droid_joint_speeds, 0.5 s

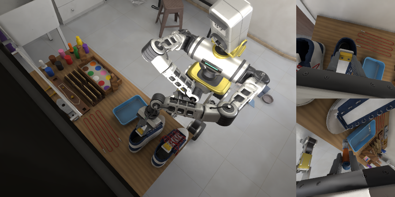R joints 115 5 -115 114 100 -94 46, 339 -88 933, 18 -53 -83, 77 -44 45, 21. L joints 98 -5 -98 63 77 -74 65, 564 -93 962, 45 -5 -89, -12 -99 0, 35. Torso joints 373. Base. Camera 820 93 1859, -41 -27 -87, -62 78 5

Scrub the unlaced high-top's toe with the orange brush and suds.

[0.02, 0.51, 0.19, 0.36, -0.04, 0.35, 1.03, 1.00, 0.00, 0.00, 0.00, 0.00, 0.00, 0.00, 0.00, 1.00, 0.000, 0.000, 0.000, 0.000]
